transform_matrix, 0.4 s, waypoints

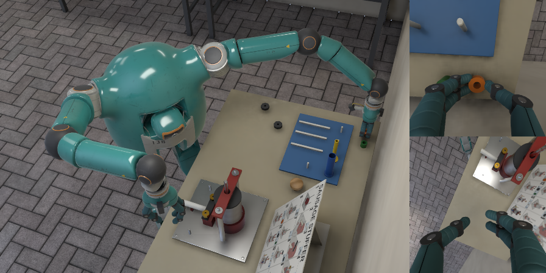R 546 -132 351, -1 0 -100, 26 96 0, 27, tips 0 -22 145, 12 22 147, -12 21 147. L 332 727 24, -1 1 -100, -70 71 1, 21, tips 0 19 145, 12 -18 146, -12 -19 146. Base. Camera 1216 -184 1463, -61 18 -77, 39 92 -10
right matrix: -0.964 0.265 -0.015 0.546 0.265 0.964 0.000 -0.132 0.014 -0.004 -1.000 0.351; gripper: 0.027; thumb: 0.000 -0.022 0.145; index: 0.012 0.022 0.147; middle: -0.012 0.021 0.147
left matrix: -0.714 -0.700 -0.008 0.332 -0.701 0.714 0.009 0.727 -0.001 0.012 -1.000 0.024; gripper: 0.021; thumb: 0.000 0.019 0.145; index: 0.012 -0.018 0.146; middle: -0.012 -0.019 0.146
base: 0.000 0.000 0.000

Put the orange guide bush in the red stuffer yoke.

right matrix: -0.964 0.265 -0.014 0.546 0.265 0.964 0.000 -0.132 0.014 -0.004 -1.000 0.351; thumb: 0.000 -0.023 0.145; index: 0.012 0.021 0.147; middle: -0.012 0.022 0.147
left matrix: -0.776 -0.631 -0.006 0.337 -0.631 0.776 0.011 0.699 -0.002 0.012 -1.000 0.084; gripper: 0.006; thumb: 0.000 0.012 0.143; index: 0.012 -0.012 0.145; middle: -0.012 -0.014 0.145
